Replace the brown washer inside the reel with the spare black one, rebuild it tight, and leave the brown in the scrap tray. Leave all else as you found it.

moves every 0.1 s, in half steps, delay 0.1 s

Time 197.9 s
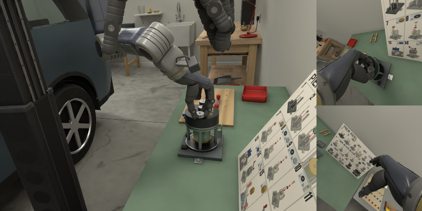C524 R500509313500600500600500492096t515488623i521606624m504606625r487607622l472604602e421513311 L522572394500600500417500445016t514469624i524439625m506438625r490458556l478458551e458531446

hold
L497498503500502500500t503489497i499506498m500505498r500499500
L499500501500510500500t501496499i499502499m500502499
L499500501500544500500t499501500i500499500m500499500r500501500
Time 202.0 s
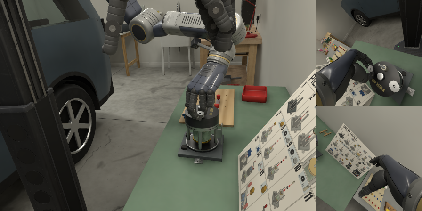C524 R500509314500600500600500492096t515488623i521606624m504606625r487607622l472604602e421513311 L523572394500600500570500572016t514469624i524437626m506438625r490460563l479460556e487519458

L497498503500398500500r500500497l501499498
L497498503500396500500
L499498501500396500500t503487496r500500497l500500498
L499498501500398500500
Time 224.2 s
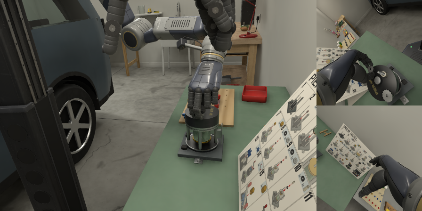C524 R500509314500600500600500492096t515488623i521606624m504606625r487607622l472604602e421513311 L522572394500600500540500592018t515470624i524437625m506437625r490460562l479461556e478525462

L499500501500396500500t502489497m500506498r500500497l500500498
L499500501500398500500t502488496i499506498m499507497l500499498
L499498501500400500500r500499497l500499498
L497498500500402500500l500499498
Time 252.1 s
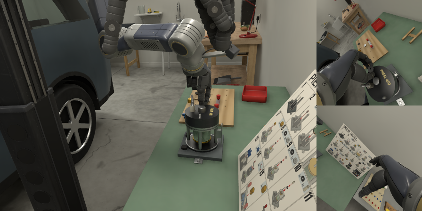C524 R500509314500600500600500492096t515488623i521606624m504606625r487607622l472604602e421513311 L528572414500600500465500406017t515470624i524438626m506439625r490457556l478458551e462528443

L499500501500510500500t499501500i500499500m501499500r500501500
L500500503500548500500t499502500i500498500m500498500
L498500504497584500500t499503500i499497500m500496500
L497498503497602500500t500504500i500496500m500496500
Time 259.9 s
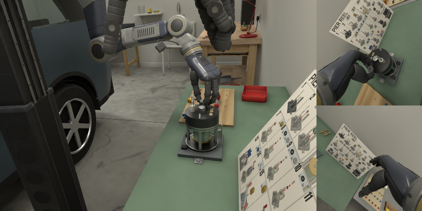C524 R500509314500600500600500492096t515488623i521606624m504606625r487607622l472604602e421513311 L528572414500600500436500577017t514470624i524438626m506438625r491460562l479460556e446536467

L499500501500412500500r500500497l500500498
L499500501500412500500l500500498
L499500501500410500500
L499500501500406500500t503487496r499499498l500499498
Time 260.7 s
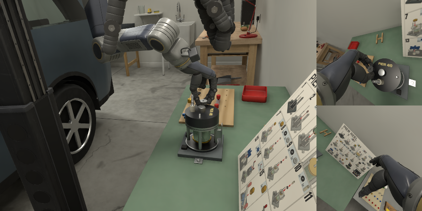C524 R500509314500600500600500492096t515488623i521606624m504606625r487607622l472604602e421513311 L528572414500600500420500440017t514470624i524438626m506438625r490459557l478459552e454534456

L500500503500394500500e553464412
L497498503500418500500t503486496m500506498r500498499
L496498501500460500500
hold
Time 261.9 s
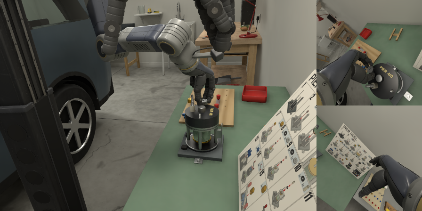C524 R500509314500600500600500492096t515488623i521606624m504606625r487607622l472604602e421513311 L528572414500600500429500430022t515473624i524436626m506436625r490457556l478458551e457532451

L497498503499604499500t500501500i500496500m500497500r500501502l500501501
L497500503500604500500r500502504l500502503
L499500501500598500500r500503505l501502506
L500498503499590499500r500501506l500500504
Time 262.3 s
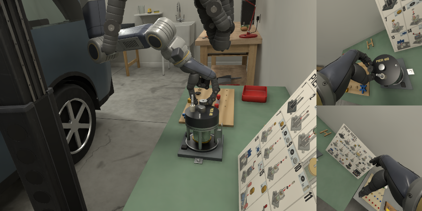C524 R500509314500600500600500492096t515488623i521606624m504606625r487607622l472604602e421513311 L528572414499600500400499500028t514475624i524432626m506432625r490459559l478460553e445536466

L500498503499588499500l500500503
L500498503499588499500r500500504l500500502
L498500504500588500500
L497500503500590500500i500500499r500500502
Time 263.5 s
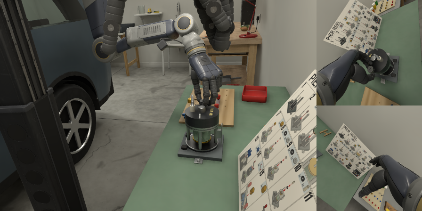C524 R500509314500600500600500492096t515488623i521606624m504606625r487607622l472604602e421513311 L528572414500600500461500592024t515473624i524433625m506434625r490459566l479461560e450536466

Lt500501500i500504500m500505500
Li500504500m500505500
Li500504500m500500499
Li500504500m500499499
Lt500497500i499500500m500503499
Lt501492498i499502499m500506499r500500498l500500498
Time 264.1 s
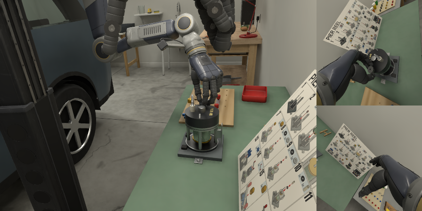C524 R500509314500600500600500492096t515488623i521606624m504606625r487607622l472604602e421513311 L528572414500600500461500592020t515473624i524438626m506437625r490459566l479461560e450536466

Li499503499r500500497
L498498504500494500500t501491498i500504499m500506498l501500497
L497500503500460500500r500500497
L497500503500424500500t500491498i499505498m499507497r500500497l501499497
L497498503500410500500
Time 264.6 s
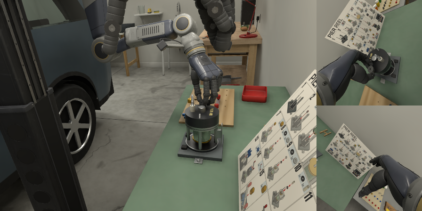C524 R500509314500600500600500492096t515488623i521606624m504606625r487607622l472604602e421513311 L528572414500600500450500586018t515471624i524438625m507439626r490460563l479461557e448536466

L497500503500410500500t501490497m499508497r500500497l500500498
L497500503500412500500t501489497i499506498l500500498
L497500503500412500500t501488497m500509497r500499497l500500498
L497500503500410500500l500499498
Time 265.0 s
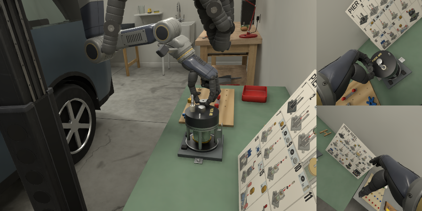C524 R500509314500600500600500492096t515488623i521606624m504606625r487607622l472604602e421513311 L528572414499600500407500537017t515471624i523438625m506438625r491460559l479460554e442537469

L497500503501404499500r499499498
L497500503500398500500r499499498l500499499
L497500503500394500500
L499500501500394500500
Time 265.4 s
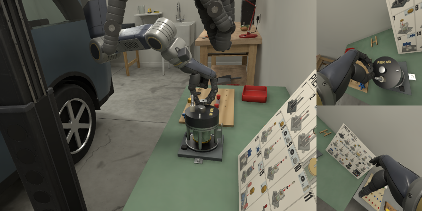C524 R500509314500600500600500492096t515488623i521606624m504606625r487607622l472604602e421513311 L528572414500600500409500458017t515471624i524438625m506439626r490458556l479459552e452535459

L499500501500394500500
L497498503499400501500
L496498501499438501500
hold
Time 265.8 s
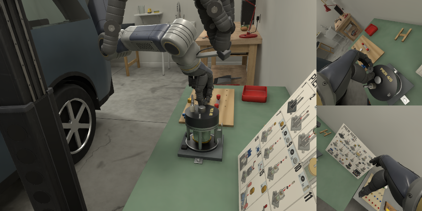C524 R500509314500600500600500492096t515488623i521606624m504606625r487607622l472604602e421513311 L528572414501600500456500410017t515471624i523439625m506439626r490458556l478459552e461529446

L497498503500498500500
hold
hold
L499500501499502501500t501491498i499504499m500506497r500499500l500499499
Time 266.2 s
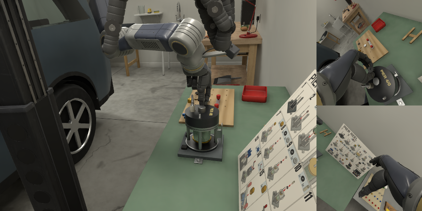C524 R500509314500600500600500492096t515488623i521606624m504606625r487607622l472604602e421513311 L528572414500600500465501406017t515471624i524438625m506439626r490458556l478459552e463528444

L499500501499512501500t500497499i500501500m500502499l500499500
L499500501500548500500t500501500i500499500m500499500r500501500l500500501
L499500501499584499500t500502500i500498500m500498500r500501500l500501501
L497500503499602499500t500503500i500497500m500497500
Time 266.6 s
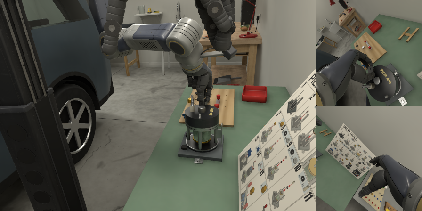C524 R500509314500600500600500492096t515488623i521606624m504606625r487607622l472604602e421513311 L528572414500600500451500413019t515472624i524437625m506439626r490458556l478458551e461530447

L497500503499606499500t500504500i500497500m500496500
L499498501500604500500t500502500
L499498501500602500500m500497500r500500501
L499498501499598499500i500499500m500497500r500501504l501500502
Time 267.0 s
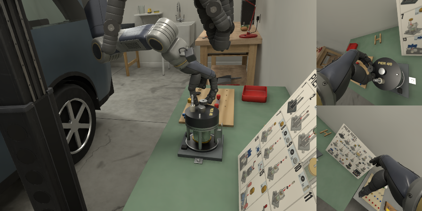C524 R500509314500600500600500492096t515488623i521606624m504606625r487607622l472604602e421513311 L528572414499600500402499482027t515475624i524434625m506434626r490459556l478459552e446536466

L497498503499590499500i500499500l501503503
L498500504499588499500i500499500r500501506l501502505
L500500503499588499500i500499500r500500505l500500503
L500500503500588500500r500500504l500499503
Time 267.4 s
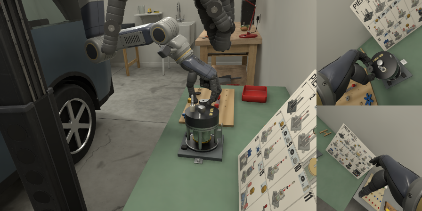C524 R500509314500600500600500492096t515488623i521606624m504606625r487607622l472604602e421513311 L528572414499600500409500541028t515475624i524433625m506432626r490460561l479461555e442537469

L500500503500590500500l500500502
L500498503499588499500r500500502l500500502
L499496501499558499500
Ll501500501
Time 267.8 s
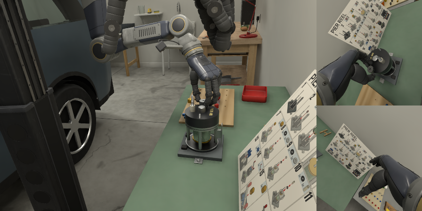C524 R500509314500600500600500492096t515488623i521606624m504606625r487607622l472604602e421513311 L528572414500600500453500588029t515475624i524432625m506431626r490460565l478461558e449536467

hold
hold
L497500503
Lt500497500i500504500m500505499
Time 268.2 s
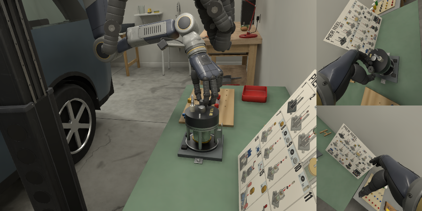C524 R500509314500600500600500492096t515488623i521606624m504606625r487607622l472604602e421513311 L528572414500600500461500592029t515475624i524432625m506431626r490460566l479461559e451536466

Lt500496500m500506499
Lt500496500i500504500m500506500
Lt500496500i500505500m500505500
Lt500501500m500505500
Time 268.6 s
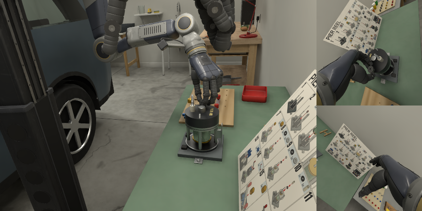C524 R500509314500600500600500492096t515488623i521606624m504606625r487607622l472604602e421513311 L528572414500600500461500592021t515472624i524436625m506437625r490460566l479461559e451536466

Li500505500m500499500
Lt500496499i500501499m500502499
Lt501489498i499503499m500504498r500500498l500500498
Lt501486497i499505498m500507497r500500497
Lt500490498i499505499m499506498l501500497
L497500503500494500500i499506498r500500497
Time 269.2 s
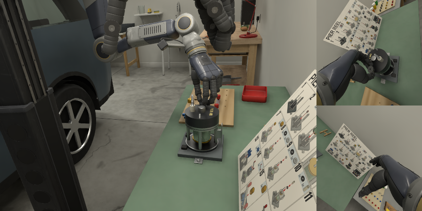C524 R500509314500600500600500492096t515488623i521606624m504606625r487607622l472604602e421513311 L528572414500600500461500592018t516471624i524438625m507438625r490460564l479461558e451536466

L497500503500460500500r500500497l501500498
L497500503500424500500r500500497l500500498
L498500504500410500500t501489497m500507497r500500497l500500498
L498500504500410500500t502488497m500508497r500500497l500500498
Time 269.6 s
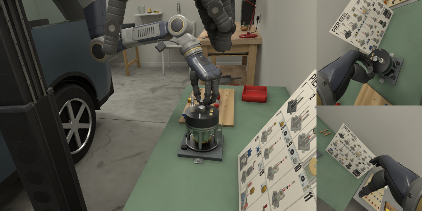C524 R500509314500600500600500492096t515488623i521606624m504606625r487607622l472604602e421513311 L528572414500600500436500577017t515471624i524439625m506438626r490460561l479461555e445536468

L498500504500412500500t502487496i499507498l500499498
L497500503500412500500m500509496r500499498l500499498
L497500503500410500500
L497500503500404500500r500499498l500499499
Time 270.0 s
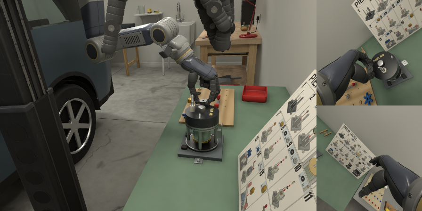C524 R500509314500600500600500492096t515488623i521606624m504606625r487607622l472604602e421513311 L528572414499600500402500521017t515470624i524439625m506438626r490460558l479460553e442536469

L497500503500396500500e549492444
L497500503500394500500
L497500503500394500500t501489497i499505498m499507497r499499499l500499499
L497500503501394501500t501488497i499506498m499508497
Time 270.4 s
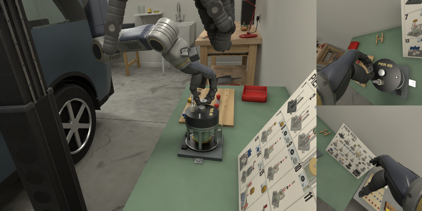C524 R500509314500600500600500492096t515488623i521606624m504606625r487607622l472604602e421513311 L528572414500600499414500449017t515470624i524439625m507438625r490459557l478459552e452535458

L497498503501400501500t501487496r499498499
L497498503500438500500t501489497i499505498
L497498503500478500500t501490498i499504499m500507498
Lt501491498m500506498
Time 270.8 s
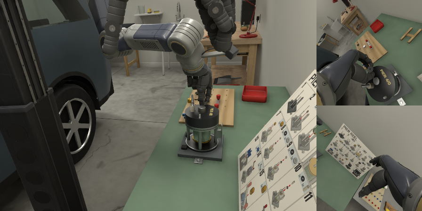C524 R500509314500600500600500492096t515488623i521606624m504606625r487607622l472604602e421513311 L528572414500600501464501407017t515470624i524439625m506438625r490457556l478458551e462528444

hold
L497500503t501493498i499503499m500505498
L497500503499502501500t500498499i500501499m500502499
L497500503499512501500t500501500i500499500m500499500
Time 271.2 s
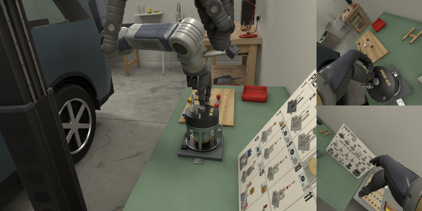C524 R500509314500600500600500492096t515488623i521606624m504606625r487607622l472604602e421513311 L528572414500600500465501406018t515471624i524439625m506438626r490457556l478458551e463528443

L497500503500548500500t500502500i500498500m500498500
L497500503499584499500t500503500i500497500m500497500
L497500503499602499500t499504500i500497500m500496500
L499498501499604499500t500502500i500497500
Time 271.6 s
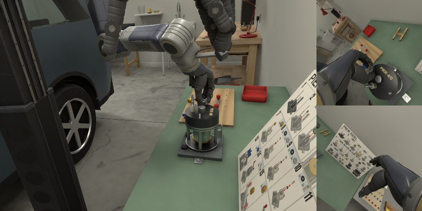C524 R500509314500600500600500492096t515488623i521606624m504606625r487607622l472604602e421513311 L528572414500600500429500430023t515474624i524435625m506435626r490457556l478458551e455534456

L499498501500604500500m500496500r500501501l500501501
L499498501500604500500i500498500m500498500r500501502
L499498501499598499500r500502506l501502505
L500498503499590499500r500501504l501501503
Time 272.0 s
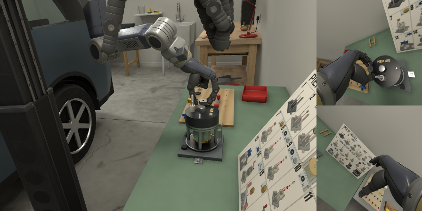C524 R500509314500600500600500492096t515488623i521606624m504606625r487607622l472604602e421513311 L528572414499600500400499491028t515475624i524433625m506431626r490458557l478459551e446536466

L500500503499588499500l501501506
L500500503499588499500r501502503
L498500504500588497500r500502503l500501504
L498500504500592500500r500501503l500500502
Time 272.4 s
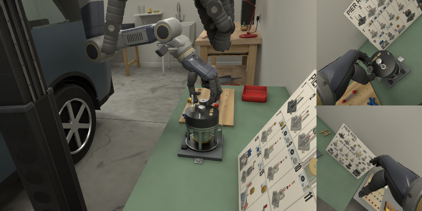C524 R500509314500600500600500492096t515488623i521606624m504606625r487607622l472604602e421513311 L528572414499600500417500555029t515475624i524432625m506431626r490460561l479460557e442537469

L500498503500588500500l500500501
L500496500499556499500r500499502
L499498501499520499500
hold
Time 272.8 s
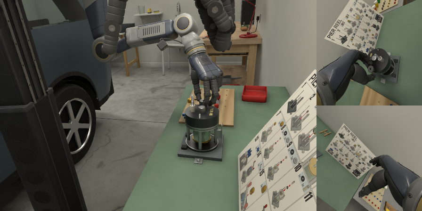C524 R500509314500600500600500492096t515488623i521606624m504606625r487607622l472604602e421513311 L528572414500600500460500592029t515475624i524432625m506431626r490461565l478461559e450536466

hold
hold
hold
Lt500496500i499504500m500506499
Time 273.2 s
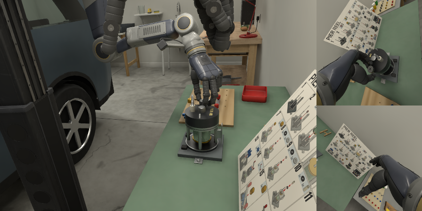C524 R500509314500600500600500492096t515488623i521606624m504606625r487607622l472604602e421513311 L528572414500600500461500592029t515475624i524432625m506431626r490460565l478461559e450536466

hold
L499498501t500496500i500504500m500506500
Lt500496500i500504500m500504500
Lt500501500i500504500m500499500
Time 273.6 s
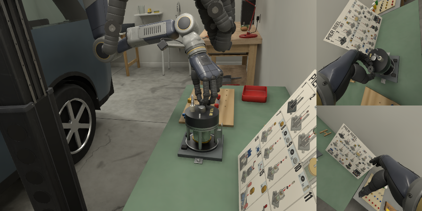C524 R500509314500600500600500492096t515488623i521606624m504606625r487607622l472604602e421513311 L528572414500600500461500592021t515472624i524436625m506437625r490460565l478461559e450536466

Li500505500m500499500
Lt500496499i500501499m500503499
Lt500490498i499503499m500506499r500499498l501500498
Lt500492499i499502499m500505499r500500497
Lt500492498i499503499r500500497l501500497
L497500503500480500500t500491498i499504499m499505498r500500497
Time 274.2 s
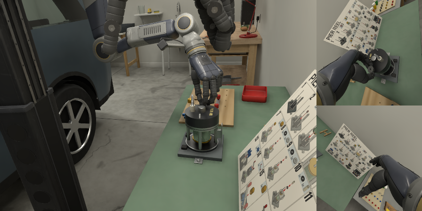C524 R500509314500600500600500492096t515488623i521606624m504606625r487607622l472604602e421513311 L528572414500600500461500592018t515471624i524438625m507438626r490460563l479461558e450536466

L497500503500440500500t500490497i499505498r500500497l501500498
L497500503500414500500m499506497r500500497l500500498
L497500503500410500500r500500497l500500498
L499500501500412500500t501489497m500507497l500500498
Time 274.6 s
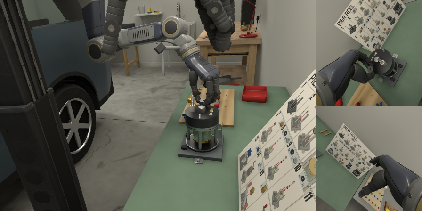C524 R500509314500600500600500492096t515488623i521606624m504606625r487607622l472604602e421513311 L528572414500600500424500565017t515470624i523438625m506438625r490460560l479460555e444537468

L500500503500412500500t502488497i499506498m500508497r500499498l500499498
L498498504500410500500t502487497r500499498l500499498
L497500503500406500500m500508497
L499500501500400500500r500499499l500499499
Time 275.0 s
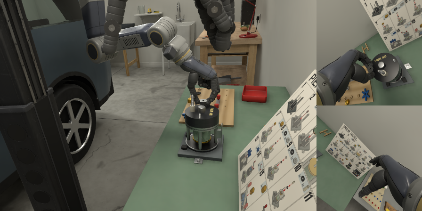C524 R500509314500600500600500492096t515488623i521606624m504606625r487607622l472604602e421513311 L528572414499600500400499495017t515470624i523438625m506438625r490459557l478459552e445536466

L500498503499396499500l500499499
L498500504499394499500e555480426
L498500504500392500500r499499499
L499500501500394500500
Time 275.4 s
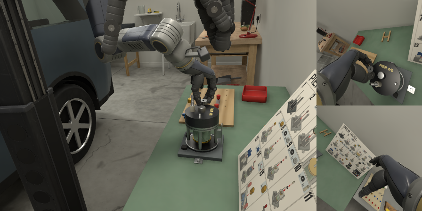C524 R500509314500600500600500492096t515488623i521606624m504606625r487607622l472604602e421513311 L528572414500600500426500433017t515470624i523439625m507438625r490458557l478459551e454534456

L497498503500418500500
L497498503500460500500
Lt501489497i500504499m499507497r500499500
Lt501491498i500503500m499506498
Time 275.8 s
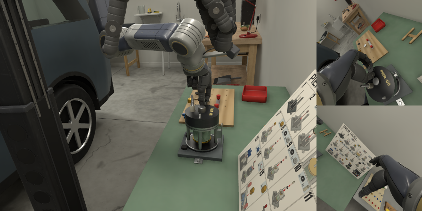C524 R500509314500600500600500492096t515488623i521606624m504606625r487607622l472604602e421513311 L528572414501600500465501406017t515470624i524439625m506438625r490458556l478458551e463528443

hold
Lt500496499i499502500m500503499
L497500503499504501500t499500500i500500499m501500500r500501500
L497500503499528501500t500501500i500499499m500499500
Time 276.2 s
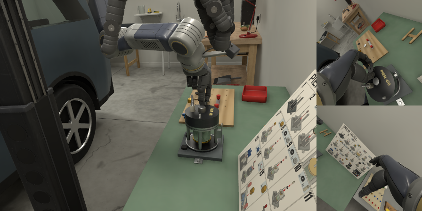C524 R500509314500600500600500492096t515488623i521606624m504606625r487607622l472604602e421513311 L528572414500600500465500406018t515471624i524438626m506437625r490457556l478458551e463528443

L497500503500568500500t500502500i500497500m500497500
L497500503500594500500t500504500i500496500m500496500
L497498503499602499500
L499498501499604499500t500502500m500497500r500500501l500501501
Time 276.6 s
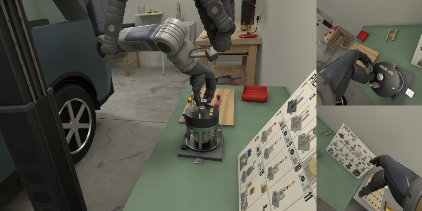C524 R500509314500600500600500492096t515488623i521606624m504606625r487607622l472604602e421513311 L528572414499600500422499437025t515474625i524434625m506434626r490458556l478458551e456533453

L499500501500606500500i500499500r500502503l500501504
L500500503501602499500r500501506l500501503
L500498503499594499500i500499501l501501506
L500498503499588499500r500500503l501501504
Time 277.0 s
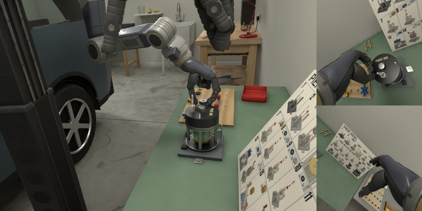C524 R500509314500600500600500492096t515488623i521606624m504606625r487607622l472604602e421513311 L528572414499600501400499509028t515475625i524433625m506432626r490460561l478460554e445536467

L500498503499586499500i500499500r500500502l501501504
L500500503499586499500r500500502
L500500503500590500500r500500502
L497500503500594500500r500500502
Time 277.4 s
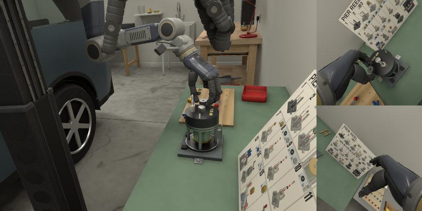C524 R500509314500600500600500492096t515488623i521606624m504606625r487607622l472604602e421513311 L528572414500600500426500568029t515475625i524432625m506432626r490460564l479461559e443536468

L499496501499576499500r500500502
L499496501499538499500
hold
hold
